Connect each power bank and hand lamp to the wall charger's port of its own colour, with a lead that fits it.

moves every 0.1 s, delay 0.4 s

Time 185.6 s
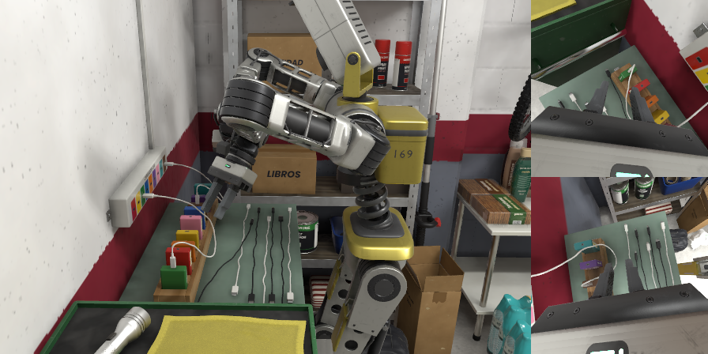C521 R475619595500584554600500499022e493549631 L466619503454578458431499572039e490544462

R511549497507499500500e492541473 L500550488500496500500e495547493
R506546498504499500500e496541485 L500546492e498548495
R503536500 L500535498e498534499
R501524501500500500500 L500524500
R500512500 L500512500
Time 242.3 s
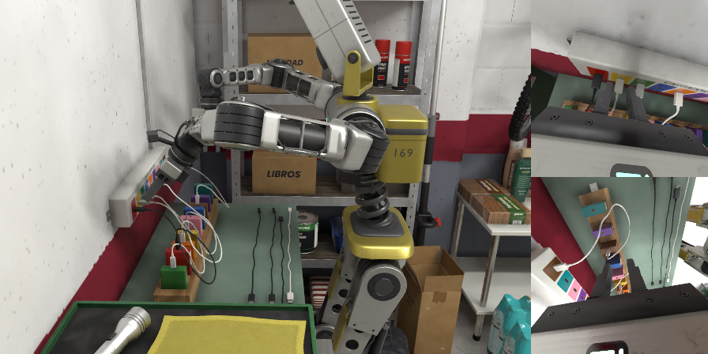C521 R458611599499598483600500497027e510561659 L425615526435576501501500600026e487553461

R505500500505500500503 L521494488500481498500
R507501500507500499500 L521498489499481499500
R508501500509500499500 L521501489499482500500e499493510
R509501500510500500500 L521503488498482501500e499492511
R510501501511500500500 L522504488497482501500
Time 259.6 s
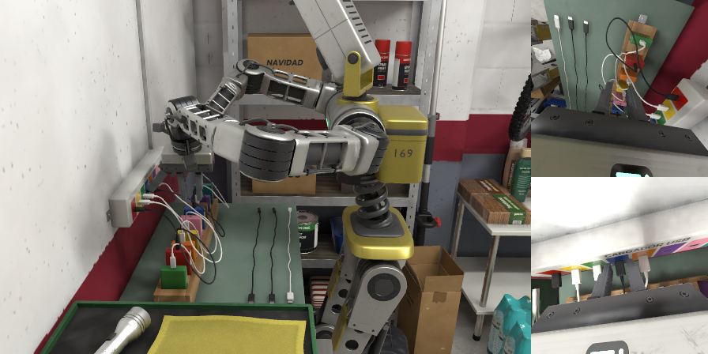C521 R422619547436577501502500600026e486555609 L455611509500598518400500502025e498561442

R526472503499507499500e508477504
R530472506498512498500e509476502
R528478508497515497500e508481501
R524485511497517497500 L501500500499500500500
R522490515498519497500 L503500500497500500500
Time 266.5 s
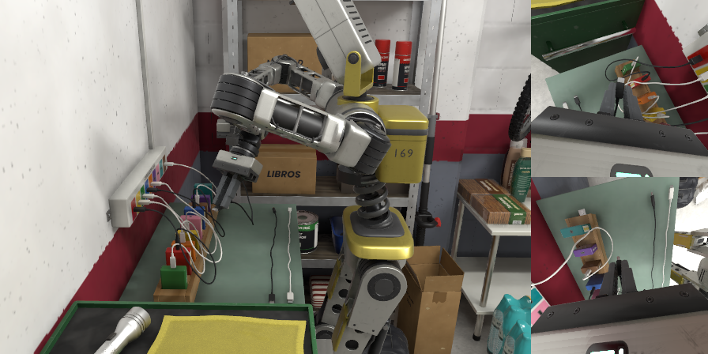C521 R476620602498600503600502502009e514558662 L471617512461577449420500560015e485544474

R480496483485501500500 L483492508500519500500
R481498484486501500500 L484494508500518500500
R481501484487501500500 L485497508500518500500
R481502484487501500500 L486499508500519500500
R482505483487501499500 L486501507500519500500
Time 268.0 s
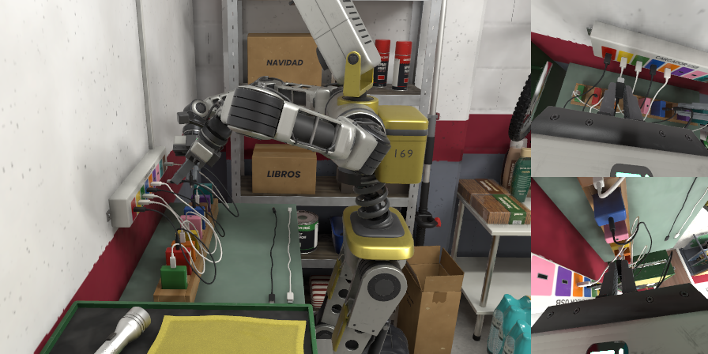C521 R446624567499576436600500498009e500575650 L443605524435576502503500600015e493546455

hold
L500500500
hold
hold
hold
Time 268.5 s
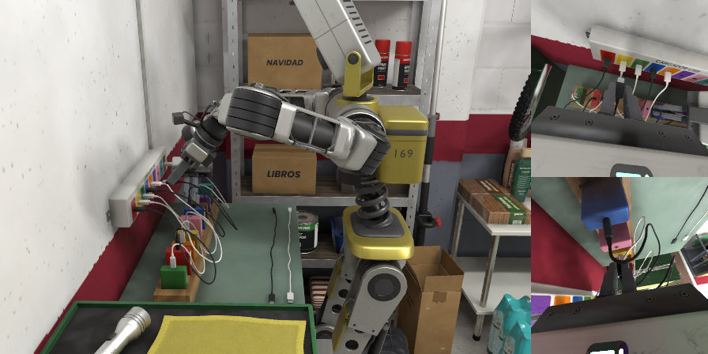C521 R445635558499576435600500497009e496581644 L440605525435576502502500600015e492547455

R500508500e499501498
R500516500e499503498
R500517500501500501500e500506499
R500513501e500506499
R500512500501500500500
R500515501502500500500
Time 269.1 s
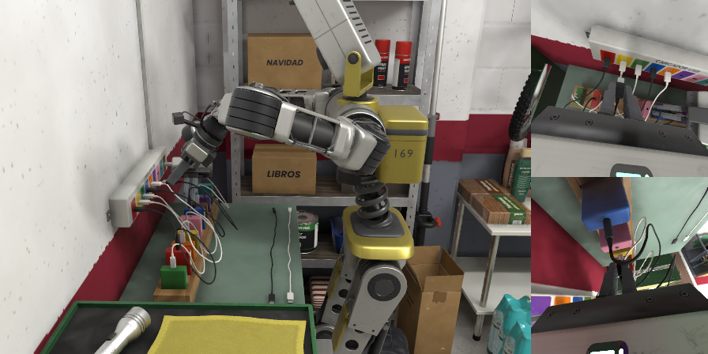C521 R445636558499576436600500498009e495581644 L440605525435576501502500600015e492547455

R500514501
hold
hold
hold
hold
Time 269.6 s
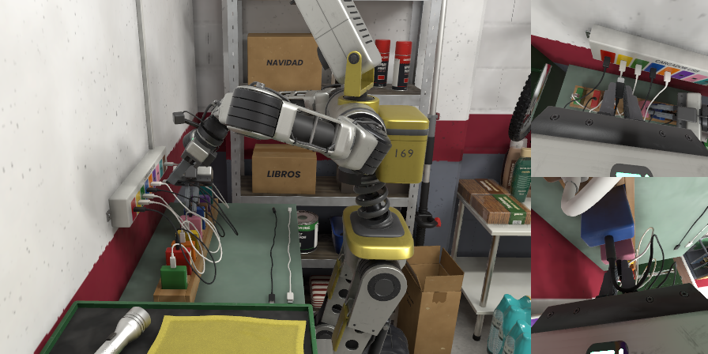C521 R446642558498577436600501498009e495584643 L440605525435576501502500600015e492547455

hold
hold
R500506501501500499500
R500503501
R500501500
R500500500500500500516 L499500500
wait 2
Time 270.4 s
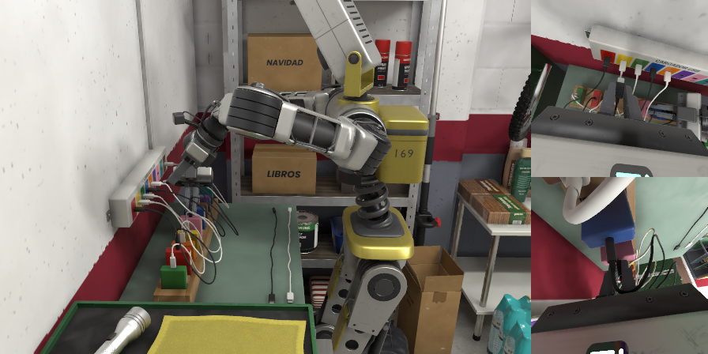C521 R446643558498576436600501498009e495584643 L440606525435576502502500600015e492547455

hold
R500498501 L500500502
R500490509 L498501513
R500479518 L496502526
R501469527 L494503539
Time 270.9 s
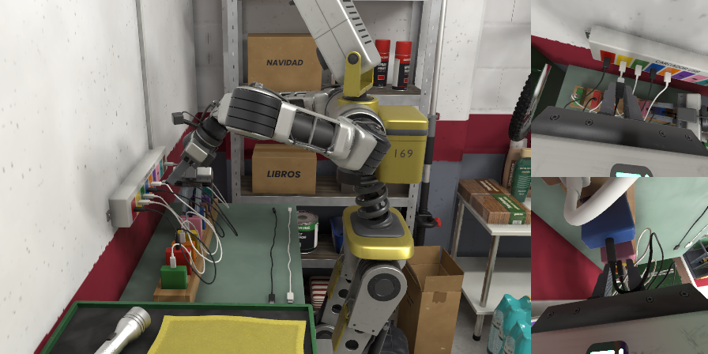C521 R446643558498576436600500498025e495584643 L440605525435576502502500600015e492547455

R501463532e513480520 L493503547
R501461534501500500500 L493503551
R502463536502500500500 L493503551
R506468540506500499500 L492503552e491502550
R509475544511500499500 L492503552
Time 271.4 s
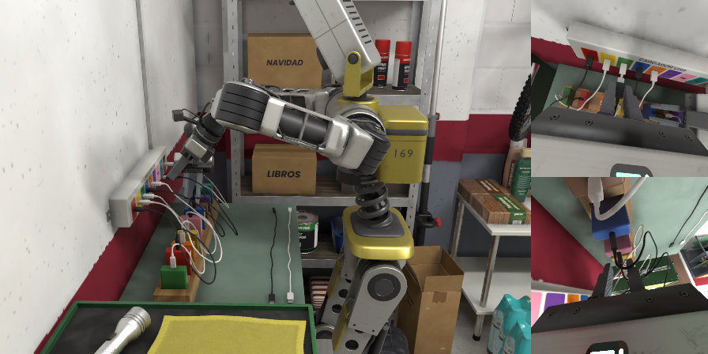C521 R446632567498577436600501498025e499581649 L438606537436576501502500600015e487546465

R512483544515500499500 L492504550
R513490544518500499500e514482510 L492507546
R513493543519500500500e514483509 L492517533
R513494542518500500500e514484508 L492525519
R512495537516500499500e511489506 L493525508
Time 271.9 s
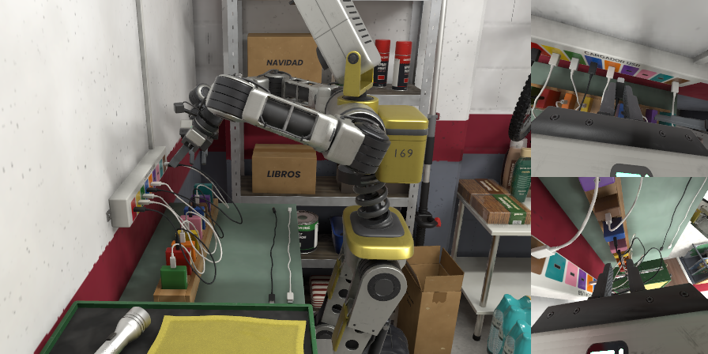C521 R449615588498584445600500497025e508570659 L434608566436576501502500600015e481548493

R510496531514500499500e509493505 L496519502
R508497522511500499500 L498511500
R505498514507500500500
R502500507
R500500502
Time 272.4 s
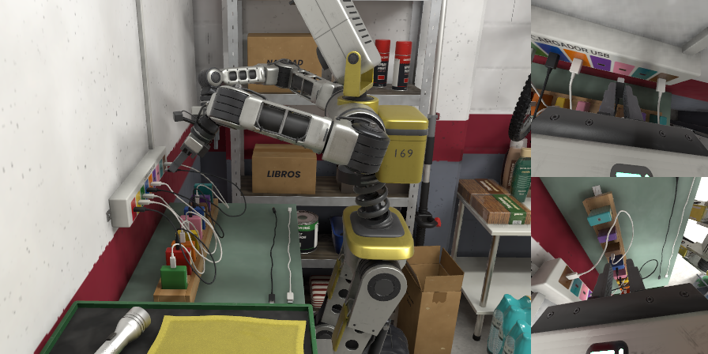C521 R456611610499597474600500497025e516562664 L430618579435576501502500600015e480556509

hold
hold
hold
hold
hold
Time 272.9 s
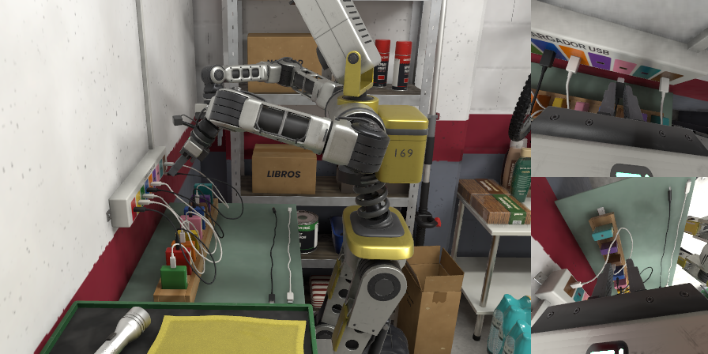C521 R458611616499598483600500497025e518561665 L430620578435576502502500600015e480558510

hold
hold
hold
hold
hold
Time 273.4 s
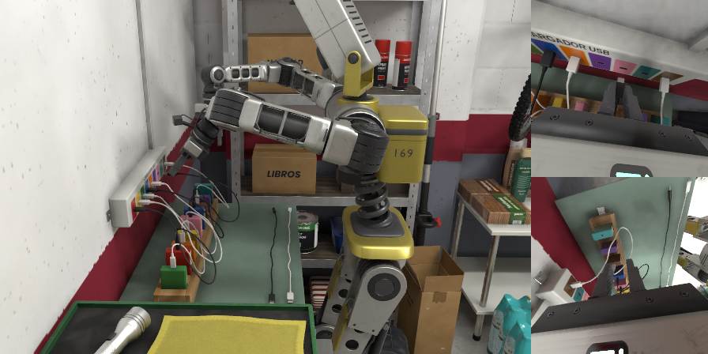C521 R458611615499598483600500497025e518561665 L430620578435576502502500600015e480558510

hold
L492500500
L484500501
L483500501
L486500500
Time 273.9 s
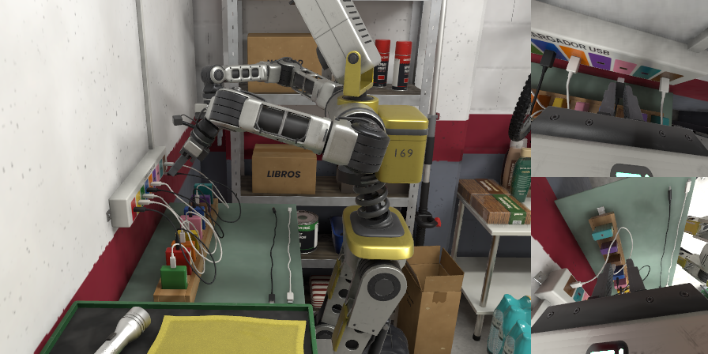C521 R458611615499598483600500497025e518561665 L430620578435576502502500600015e480558510

L487500500500501501500
L484501499500500503500
L485501499500500503500
L488501499
hold
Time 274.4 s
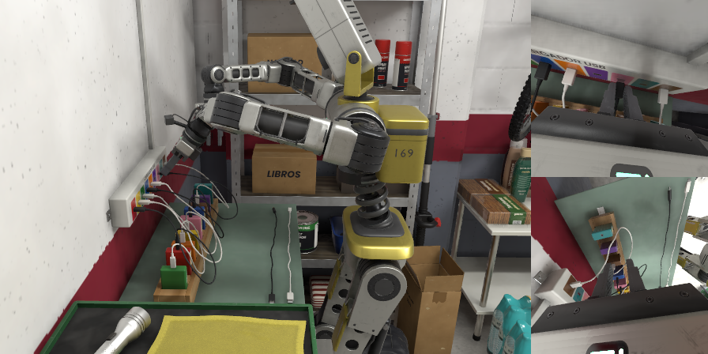C521 R458610615499598483600500497025e518561665 L424620579436577502503500600015e479560511

hold
L493500500
L497500500500500501500
L498500500500500500500
L499500500501500500511
hold
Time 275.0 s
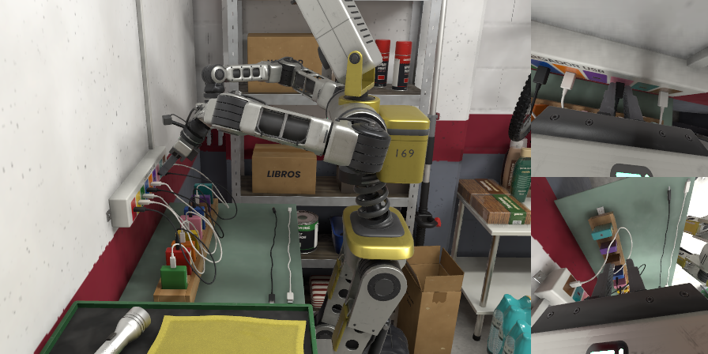C521 R458610615499598483600501497025e518561665 L423620579436577502503501600015e479561512

L500500500500500500500
hold
L502498500
L509489499
L518478499500499500500
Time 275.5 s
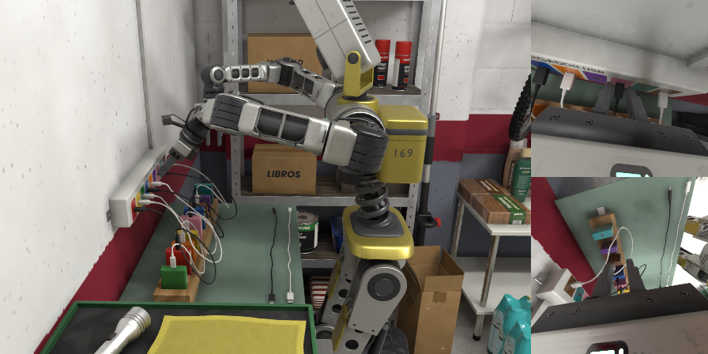C521 R458611615499598483600500497025e518561665 L423620579436577502503500600026e479561511

L527472496501494499500e505476496
L531472493502488498500
L528477490503484497500
R501501500501500500500 L524485488503482496500
R504500501503500500500 L523490485502481497500
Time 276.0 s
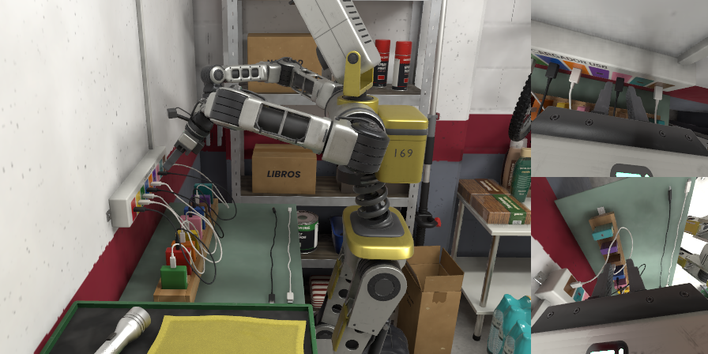C521 R458611615499598483600500497025e518561665 L428614578436577501501500600026e480557509

R507500501505500500500 L525493481501481498504
R511500501507500500500 L528496475501481498500
R514500501510500499500 L530499469500482498500e502490488
R518499501513500499500 L533502464499482499500e502490485
R521500502515500500500 L535504461499482500500e501493483
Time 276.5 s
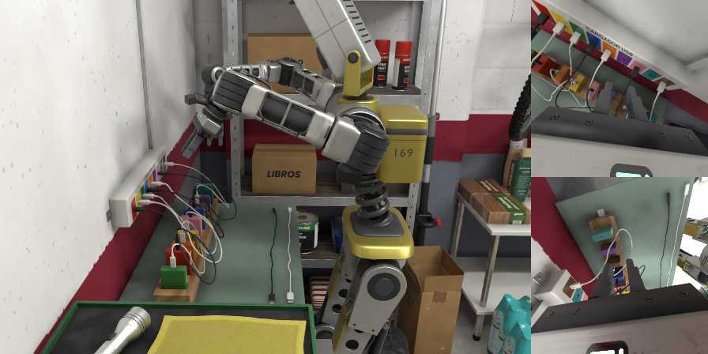C521 R459611616499599485600500497025e518560665 L443604572442580486471496595028e482548509

R523501502516500500500 L535505460498482500500e504488484
R523501502516500499500 L535507459498482499500e507483486
R524505502516500499500 L536511460498481499500e502494486
R525510502517500500500 L536515462498481500500e496506487
R527516502517500499500 L535522465498482499500e494510490
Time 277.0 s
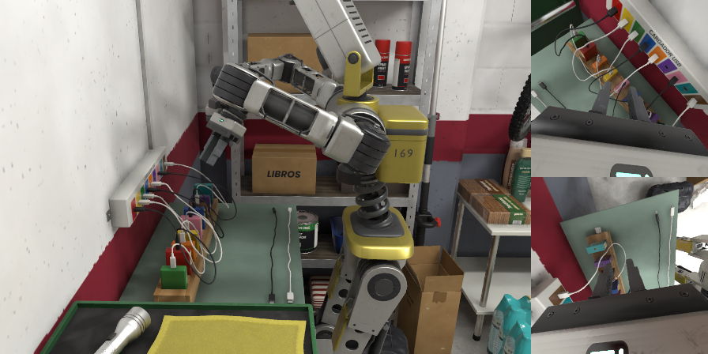C521 R468611616500600508600500497025e518557665 L460604553451581467441496580030e483544502

R528522501516500499500 L533528467498482499500
R529528501516500499500 L532534472498482499500
R529532501516500499500 L530538475498482500500
R529535501515500500500e474511477 L529540477499482500500
R529537501515500500500 L528541479499483500500
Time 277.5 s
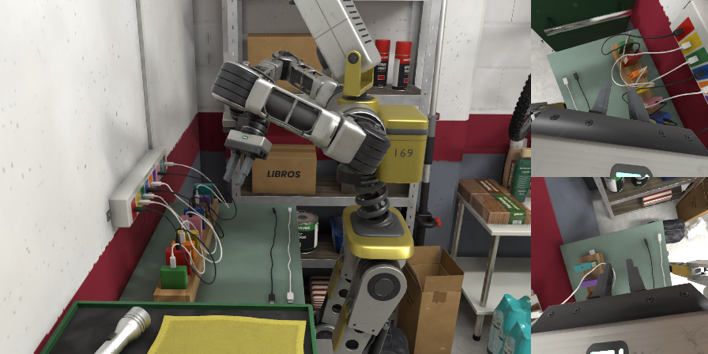C521 R482616617501592538600500497025e514554661 L479612533465579450417498556030e483542495

R529537500515500499500 L528541480499483499500
R530537500514500499500 L528541480499484499500e494528504
R531538500512500500500 L528542482499486500500
R532539500510500500500 L529542487499489500500
R531538500 L528539492499493500500
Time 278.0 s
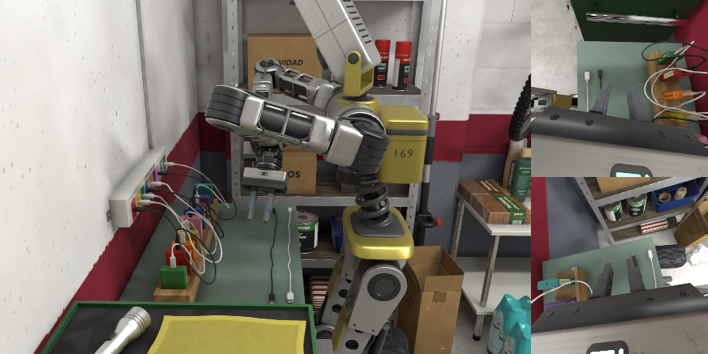C521 R498635618501577564600500498025e501560650 L495633520483578439404499526030e479554495

R528534500502500500500 L525534496500497500500
R522526500 L519525499
R514517499 L513516500
R507508499 L506508500
hold
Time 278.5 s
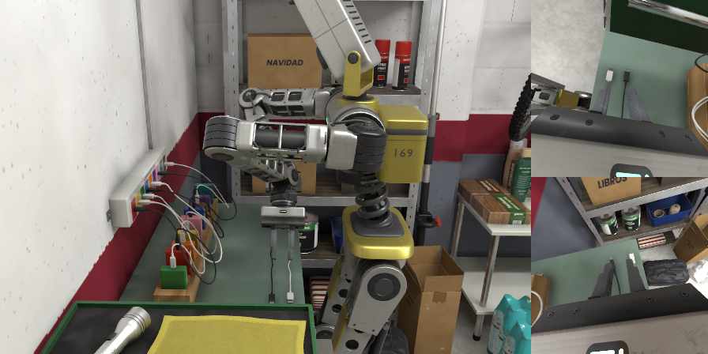C521 R515655618501564576600500498025e490581633 L510656512496576435400500506030e476571499

hold
hold
hold
R499508512500501500495 L499508489500500500494
R499516523 L498516478
R500519526500501499500 L498519475e500516477
